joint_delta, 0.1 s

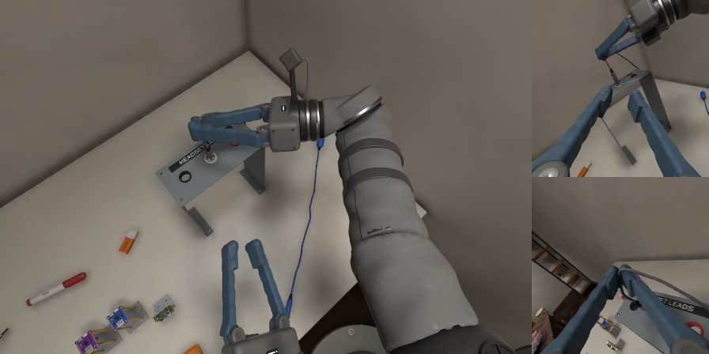R joints 107 -21 116 94 120 110 63, 755 -300 368, 88 45 -14, 34 -81 -47, 0. L joints 60 19 -71 107 12 -39 35, 604 -169 316, 65 -76 -3, -64 -52 -56, 25. Camera 536 -119 785, 18 -34 -92, -89 -46 0

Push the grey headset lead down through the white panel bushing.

R494501503500505501494500
